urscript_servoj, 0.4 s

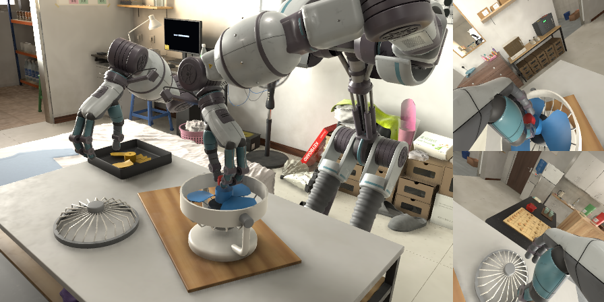R joints 72 42 -33 103 43 -84 28, 803 -262 202, 1 0 -100, 99 11 1, 62, tips 21 17 153, 34 99 155, 9 99 154. L joints 132 18 -117 102 92 -102 166, 668 54 184, 0 1 -100, -5 -100 -1, 16, tips 21 -38 152, 33 -75 154, 9 -75 154. Torso joints 448. Camera 1283 684 586, -66 -66 -36, -72 70 3
servoj([1.2624, 0.7369, -0.5759, 1.8041, 0.7555, -1.4736, 0.4895]) # right
rq_move(122) # right
set_thumb([0.021, 0.017, 0.153]) # right
set_index([0.034, 0.099, 0.155]) # right
set_middle([0.009, 0.099, 0.154]) # right
servoj([2.3034, 0.3124, -2.0403, 1.7804, 1.6004, -1.7837, 2.9010]) # left
rq_move(221) # left
set_thumb([0.021, -0.038, 0.152]) # left
set_index([0.033, -0.075, 0.154]) # left
set_middle([0.009, -0.075, 0.154]) # left
set_torso([0.448])

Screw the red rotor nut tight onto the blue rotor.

servoj([1.2633, 0.7362, -0.5763, 1.8024, 0.7554, -1.4735, 0.4888]) # right
rq_move(123) # right
set_thumb([0.022, 0.016, 0.153]) # right
servoj([2.2980, 0.3071, -2.0404, 1.7703, 1.5991, -1.7820, 2.8966]) # left
rq_move(252) # left
set_thumb([0.022, -0.058, 0.146]) # left
set_index([0.031, -0.064, 0.150]) # left
set_middle([0.009, -0.067, 0.151]) # left
